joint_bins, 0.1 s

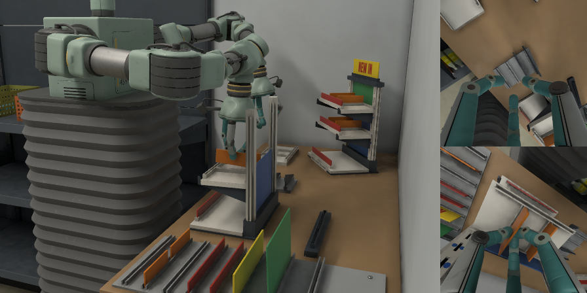R joints 85 20 -87 108 -128 114 140, 422 -39 948, -6 -1 -100, -2 100 -1, 0, tips 0 -10 146, 5 4 146, -6 4 145. L joints 116 66 -125 131 -123 83 40, 405 319 959, 18 0 -98, 98 0 18, 36, tips 0 26 146, 23 -13 146, -22 -13 147. Torso joints 381. Base. Camera 784 -1091 1260, -34 90 -25, 93 36 0

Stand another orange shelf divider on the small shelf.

128 128 128 127 128 127 127 39 128 128 128 128 128 128 128 128 128 128 128 128 128 128 128 128 65 128 128 128 128 128 128 128 128 128 128 128 128 128
